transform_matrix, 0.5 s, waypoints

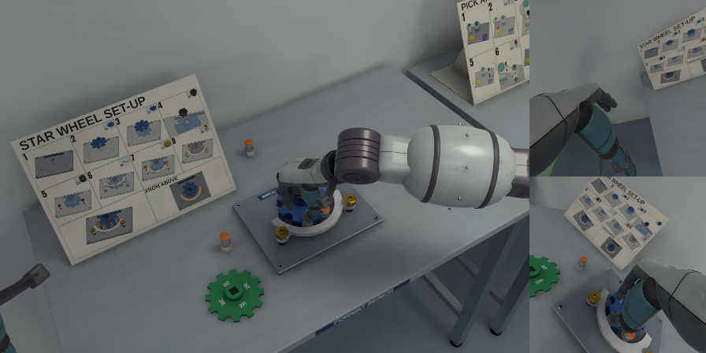R 722 -445 84, 3 0 -100, 100 -1 3, 16, tips 21 32 153, 23 83 155, 9 55 81. L 777 143 315, 0 1 -100, -100 -1 0, 119, tips 22 14 152, 30 -130 154, 6 -130 154. Camera 267 107 946, 49 -49 -72, -75 -66 -6
right matrix: 0.006 1.000 0.028 0.722 1.000 -0.006 0.003 -0.445 0.003 0.028 -1.000 0.084; gripper: 0.016; thumb: 0.021 0.032 0.153; index: 0.023 0.083 0.155; middle: 0.009 0.055 0.081
left matrix: 0.008 -1.000 0.003 0.777 -1.000 -0.008 0.008 0.143 -0.008 -0.003 -1.000 0.315; gripper: 0.119; thumb: 0.022 0.014 0.152; index: 0.030 -0.130 0.154; middle: 0.006 -0.130 0.154

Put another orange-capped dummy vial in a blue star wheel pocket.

right matrix: 0.005 1.000 0.005 0.801 1.000 -0.005 0.000 -0.342 0.000 0.005 -1.000 0.105; thumb: 0.021 0.031 0.153; index: 0.023 0.084 0.155; middle: 0.009 0.053 0.091
left matrix: 0.008 -1.000 0.002 0.778 -1.000 -0.008 0.007 0.144 -0.007 -0.002 -1.000 0.314
